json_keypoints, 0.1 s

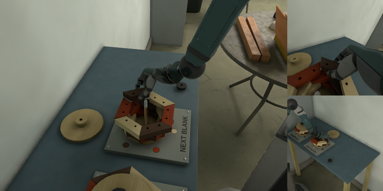R 178 -561 117, 49 -28 -83, -47 -88 2, 17, tips 15 24 124, 15 68 125, 7 45 63. Base. Camera 590 -130 631, -53 -53 -66, -70 72 -1
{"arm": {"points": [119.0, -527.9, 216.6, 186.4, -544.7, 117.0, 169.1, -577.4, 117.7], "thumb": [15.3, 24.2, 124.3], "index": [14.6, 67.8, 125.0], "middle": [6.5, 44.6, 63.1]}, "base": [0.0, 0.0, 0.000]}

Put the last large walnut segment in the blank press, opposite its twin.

{"arm": {"points": [121.0, -525.2, 209.5, 185.0, -548.5, 110.1, 175.1, -567.5, 110.5], "thumb": [17.3, 49.4, 116.1], "index": [18.9, 42.0, 116.1], "middle": [6.6, 44.6, 63.1]}}
